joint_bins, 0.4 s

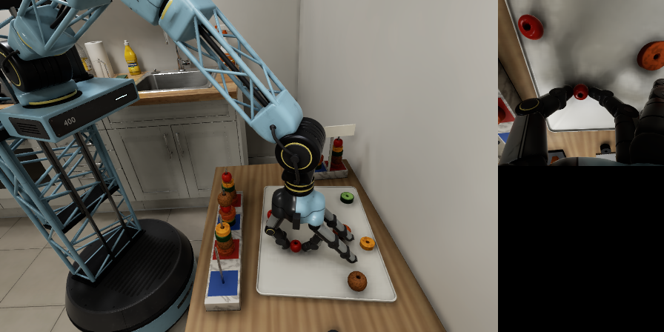R joints 11 61 8 78 -10 42 -9, 847 -93 27, -1 0 -100, 99 15 -1, 25, tips 0 -26 175, 30 124 158, 0 23 177, -30 124 158. Torso joints 579. Camera 922 -511 546, -33 76 -56, 93 35 -7

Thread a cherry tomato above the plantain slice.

130 119 129 134 128 131 126 14 128 131 127 128 119 134 128 125 127 128 120 134 128
